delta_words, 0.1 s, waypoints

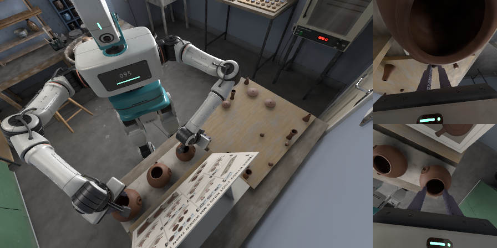R -326 685 99, -18 98 10, -52 -1 -85, 54. L 37 801 426, 36 84 41, -76 0 65, 19. Base. Camera 836, -7 84 54, 100 9 0

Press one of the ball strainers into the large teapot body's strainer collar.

R down 3 away 1 tipaway 0 L right 0 cw 1 close 19 B500500500
